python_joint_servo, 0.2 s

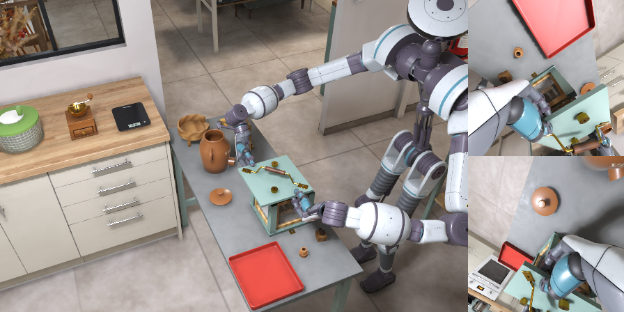R joints 56 39 -46 79 105 -74 110, 743 -107 225, -1 100 0, -1 0 -100, 8, tips 22 43 153, 34 71 154, 9 71 155. L joints 40 43 -32 97 98 -76 117, 646 120 226, 0 -100 0, 1 0 100, 8, tips 22 -44 153, 34 -72 154, 9 -72 155. Torso joints 558. Base. Camera 1320 1166 1514, -27 -70 -66, -93 37 -1
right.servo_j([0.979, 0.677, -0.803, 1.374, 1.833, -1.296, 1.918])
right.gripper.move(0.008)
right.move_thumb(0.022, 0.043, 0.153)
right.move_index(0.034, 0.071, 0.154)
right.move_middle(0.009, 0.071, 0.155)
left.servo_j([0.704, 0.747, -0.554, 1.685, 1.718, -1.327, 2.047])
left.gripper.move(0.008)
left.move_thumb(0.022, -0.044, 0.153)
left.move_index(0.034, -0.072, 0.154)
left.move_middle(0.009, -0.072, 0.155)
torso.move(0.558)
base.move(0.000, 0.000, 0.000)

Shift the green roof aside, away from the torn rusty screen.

right.servo_j([1.020, 0.632, -0.807, 1.280, 1.827, -1.325, 1.889])
right.gripper.move(0.000)
right.move_thumb(0.022, 0.051, 0.150)
right.move_index(0.033, 0.066, 0.153)
right.move_middle(0.009, 0.066, 0.152)
left.servo_j([0.750, 0.713, -0.566, 1.613, 1.712, -1.350, 2.027])
left.gripper.move(0.000)
left.move_thumb(0.023, -0.052, 0.150)
left.move_index(0.033, -0.067, 0.153)
left.move_middle(0.009, -0.066, 0.152)
